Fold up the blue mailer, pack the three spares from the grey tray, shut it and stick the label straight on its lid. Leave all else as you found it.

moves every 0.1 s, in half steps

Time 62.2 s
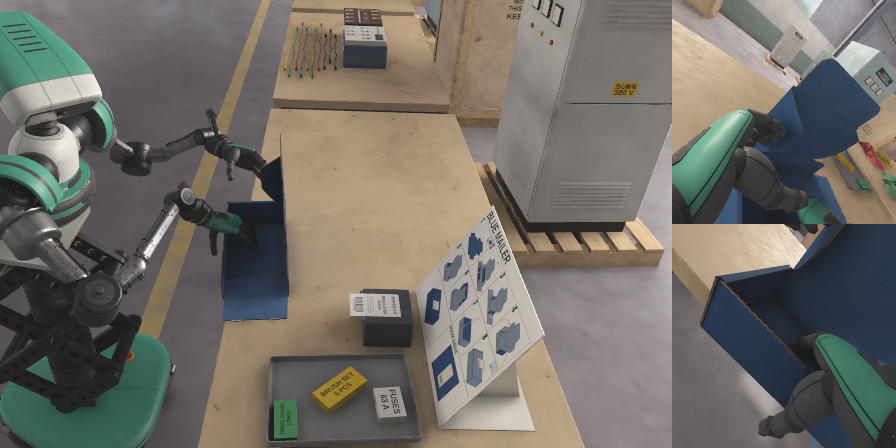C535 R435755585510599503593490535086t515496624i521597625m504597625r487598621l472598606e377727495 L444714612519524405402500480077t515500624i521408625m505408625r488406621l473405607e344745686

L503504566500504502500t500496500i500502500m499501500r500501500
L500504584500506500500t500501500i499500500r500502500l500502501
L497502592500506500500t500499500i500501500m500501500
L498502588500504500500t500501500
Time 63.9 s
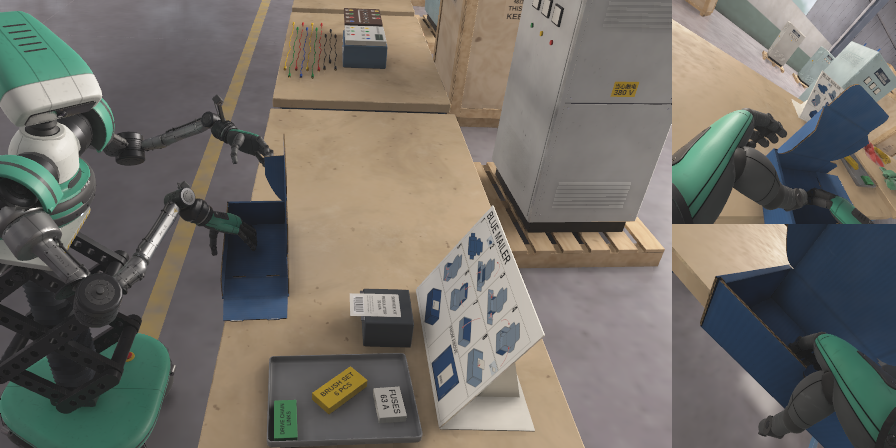C535 R435755585510599503593490534086t515496624i521597625m504598626r487598621l472598606e377727495 L442715636514524404401500485073t515497625i521409625m504409625r488409621l473407608e336740694

R506450472500510506500 L437502461508528501500t500494500i500503500
R517414465502510504500m500498500 L446502446526526500500t500499500i500502500
R521404459500510506500t500503500i500496500m501502498r500497500l500498501 L471504436544520499500t500495500i500503500m500502500
R530412450497510508500t500504500m501499498r500496500l500497501 L493506431558514498500t500501500i500499500m500501500
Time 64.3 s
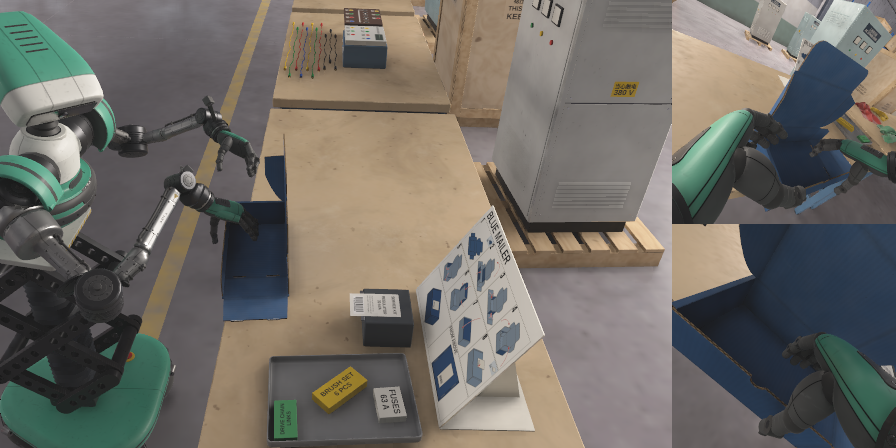C535 R438740577508600502596492528084t515497624i521597625m503596627r487597621l472598606e380722493 L432716626499541409400500502067t515494625i521412625m504411625r488411621l473409609e337735697

R534426440497510510500t500505500i500495500m501497499r500495500l500496502e513454487 L505510430564510497500i500499500
R538450425497510510500m501496500 L511512429564508497500i500499500e603460484
R538472413497510508500t500506501i500495501m501499500r500497500l500498501 L511512427564508497500
R537490402500508506500t500502500i500498500m500498500l501500500 L519520427565508495500
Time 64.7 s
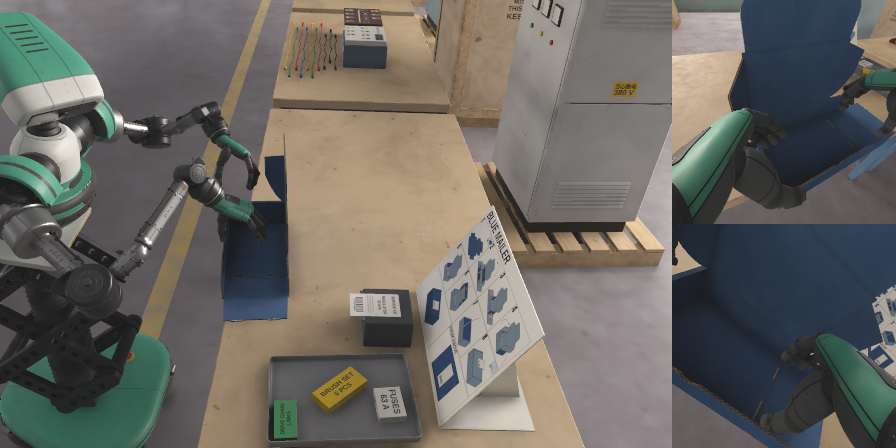C535 R445729562501600500598499521075t515502625i521591625m504593626r487592621l472594608e380715489 L434720612494578437400499509068t515494625i521412625m504412625r488411621l473409609e358726695

R540498399500508504500t500503500i500497500m500499500r500497500l500497501 L529532430563510495500
R540504397498508506500t500511500i500493500m500496500l500498501 L541550433560512496500
R541506403498508506500t500501500i500499500m500496500r500498500l500497501 L553564436556514498500
R550518419500508506500t500503500i500498500m500498500 L556572442552514498500
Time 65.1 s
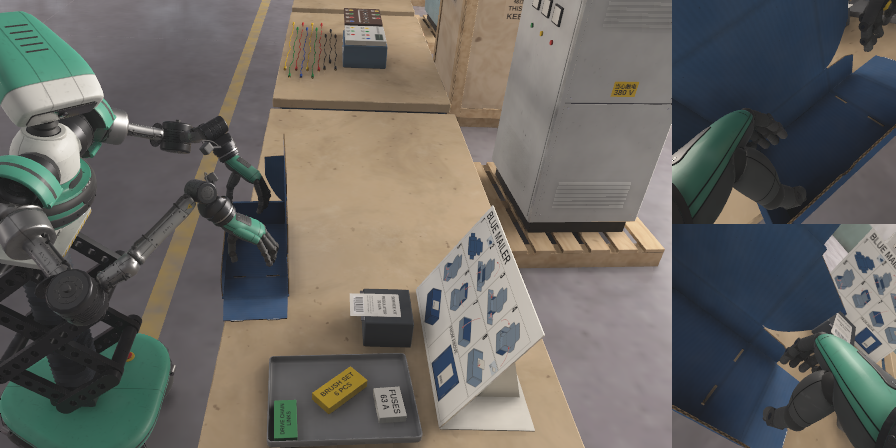C535 R455729538496600500599504515064t515509625i521586625m504589625r487589621l473591609e374712481 L444733598492598482402495517068t515494625i521412625m504412625r488411621l473409609e379721678

R563530440500508504500t500495500i500503500m500498500 L550576450544512497500
R575546463498506504500e522500524 L533578466528508496500
R579556484498506504500 L517576483514504497500
R561562494 L506568496
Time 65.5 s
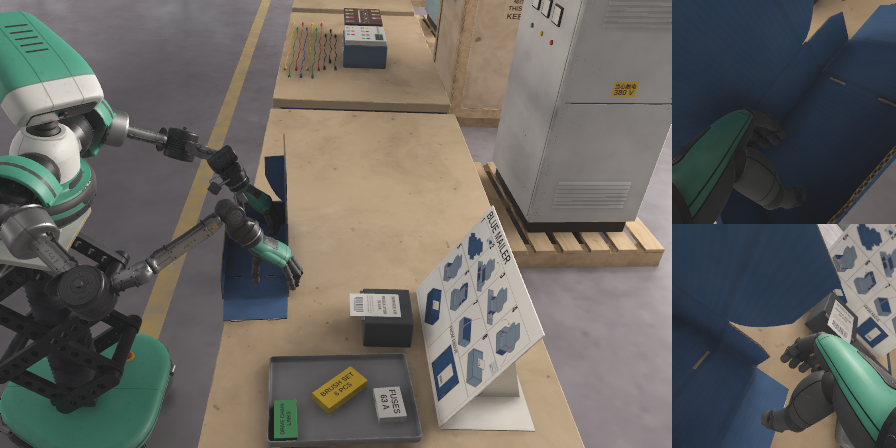C535 R470740531492600500599508510068t515505625i521588625m504588625r487589621l473590609e378713485 L451748593493600502402493521068t515494625i521412625m504412625r488411621l473409609e385721667

R534566500500502500500 L500554500500500500500
R510570501 L496532500
R496564500
R482546499
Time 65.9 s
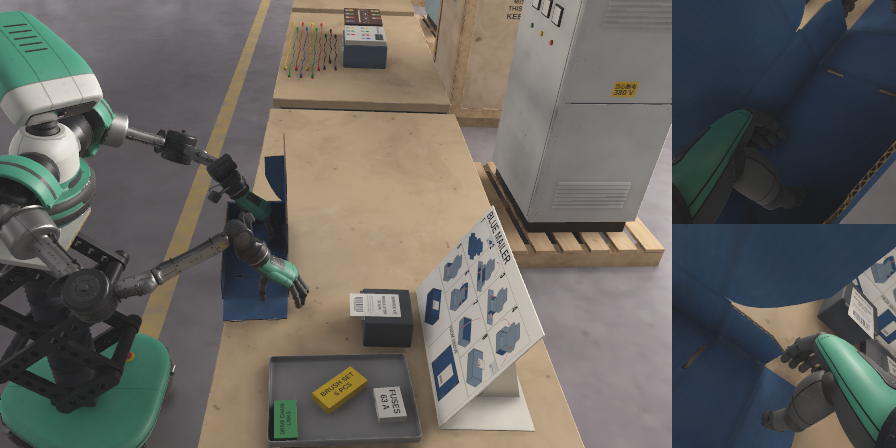C535 R471753531492600500599508510068t515505625i521588625m504588625r487589621l473590609e378717488 L451753593495600501402495521068t515494625i521412625m503412625r488411621l473409609e384723667

R472524498 Lm501499501
R468512498498504500500
R468512498500506502500 L494512500
R464510497500508504500m500496500 L492512499
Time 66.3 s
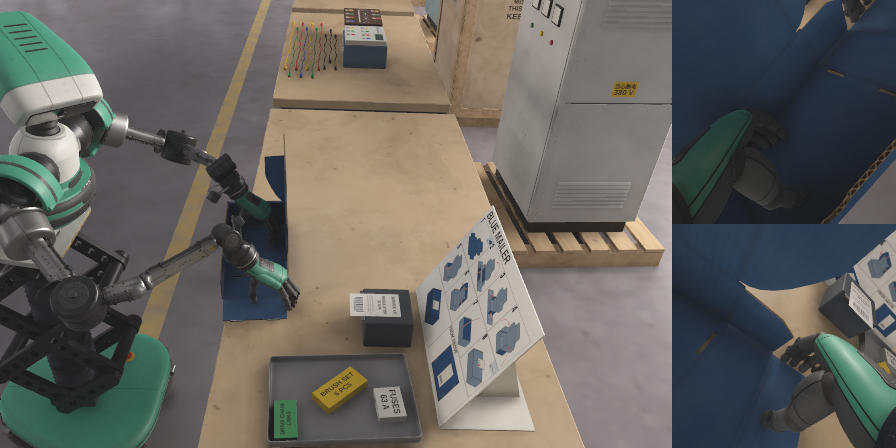C535 R466754531495600500600505507070t515505625i521590625m504591625r487589621l473590609e373719484 L450753593495600501402495521068t515494625i521411625m504411625r488411621l473409609e384723667

R458510497500510506500i500499500 L492512499
R458510497500510506500i500497500m500495500 L492512499
R468506500502510504500m500495501 L494512500m501499501
R496490498512508507500i500496500m500495501e498492494 Lm501498501
